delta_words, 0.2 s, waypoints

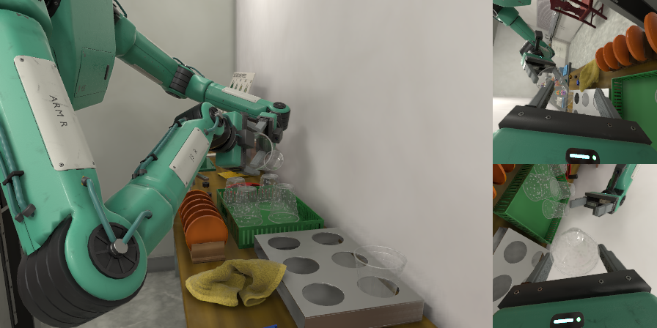R 19 182 879, 51 39 77, 3 -90 43, 87. L 24 209 1032, -35 31 -88, 1 94 33, 78. Base. Camera 452, 0 23 97, 100 0 0

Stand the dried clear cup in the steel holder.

R right 29 down 2 near 11 tipnear 9 cw 1 tipleft 4 close 2 L left 3 down 4 away 6 tipaway 9 ccw 2 tipright 2 B500500500
